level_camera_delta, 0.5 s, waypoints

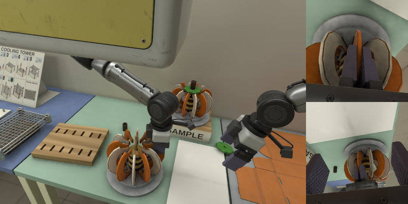R 246 381 376, -33 94 9, -26 0 -97, 94. L 48 456 448, 0 100 0, -1 0 -100, 6. Base. Camera 577, 3 52 86, 100 -6 0

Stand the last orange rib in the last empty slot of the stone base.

R500500500 L500504500500498500515 B500500500
